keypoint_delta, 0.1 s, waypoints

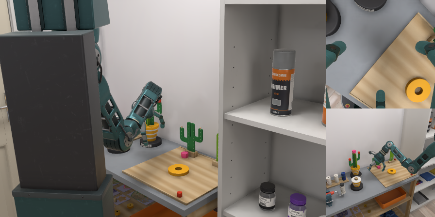R -87 587 1542, 12 94 31, 82 9 -57, 125, tips 0 -71 152, 62 36 152, -61 35 152. Base. Camera 724, -1 30 95, 100 3 0

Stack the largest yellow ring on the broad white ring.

R560522423514507503548464543t500500500i500500500m500500500 B500500500
